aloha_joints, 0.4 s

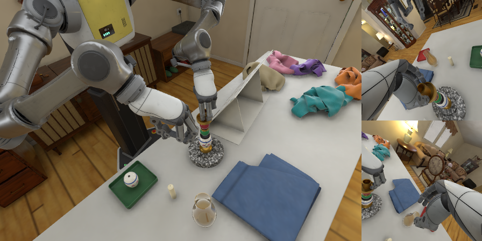R joints 34 61 -23 117 57 -78 30, 643 -336 1144, 0 0 -100, 96 30 0, 39, tips 14 23 134, 25 78 136, 7 78 136, -11 44 71. L joints 73 26 -83 100 46 -55 51, 613 -127 1031, 0 2 -100, -65 76 1, 34, tips 14 -25 134, 26 -75 135, 7 -75 134, -11 -44 63. Torso joints 865. Camera 848 -564 1492, -44 56 -70, 85 51 -12
[1.278, 0.450, -1.444, 1.750, 0.798, -0.956, 0.892, 0.33, 0.014, -0.025, 0.134, 0.026, -0.075, 0.135, 0.007, -0.075, 0.134, -0.011, -0.044, 0.063, 0.597, 1.069, -0.396, 2.049, 0.997, -1.355, 0.518, 0.38, 0.014, 0.023, 0.134, 0.025, 0.078, 0.136, 0.007, 0.078, 0.136, -0.011, 0.044, 0.071, 0.865]

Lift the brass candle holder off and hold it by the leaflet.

[1.410, 0.459, -1.463, 1.562, 1.603, -0.729, -0.237, 0.34, 0.014, -0.025, 0.134, 0.026, -0.076, 0.135, 0.007, -0.076, 0.135, -0.011, -0.044, 0.071, 0.597, 1.069, -0.396, 2.049, 0.998, -1.355, 0.517, 0.37, 0.014, 0.023, 0.134, 0.025, 0.078, 0.136, 0.007, 0.078, 0.136, -0.011, 0.044, 0.071, 0.864]
